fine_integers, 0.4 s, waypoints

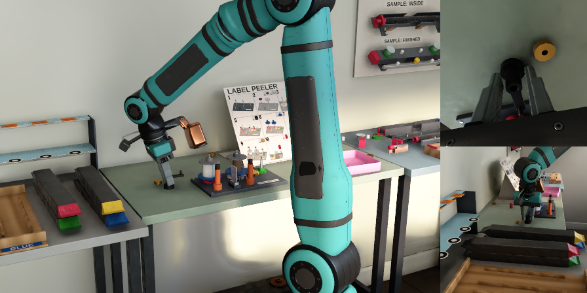R 473 312 27, 6 -26 -96, 97 23 0, 28. Camera -1042 405 568, 95 -15 -28, -16 -99 -1
47345,31188,2718,18170,22891,-2405,2759

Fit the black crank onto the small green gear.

47333,31191,3417,18157,22945,-2422,30
